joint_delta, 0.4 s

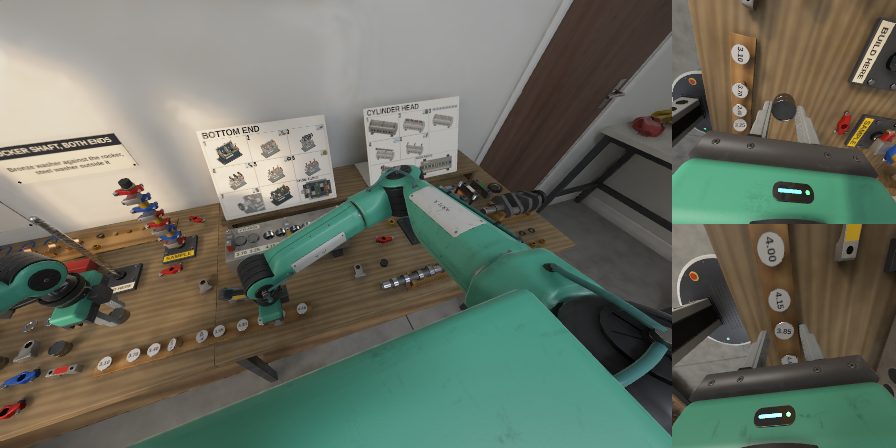R joints 74 10 -106 108 -111 78 14, 393 57 845, 0 1 -100, 100 -3 0, 45. L joints 77 74 -96 108 80 -73 -56, 501 438 900, 1 -1 -100, 100 -2 1, 34. Torso joints 691. Base. Camera 127 -22 1479, 62 -22 -75, -33 -94 0

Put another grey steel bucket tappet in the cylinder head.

R500500500500500500501500 L547409509522515441606488 B500500500
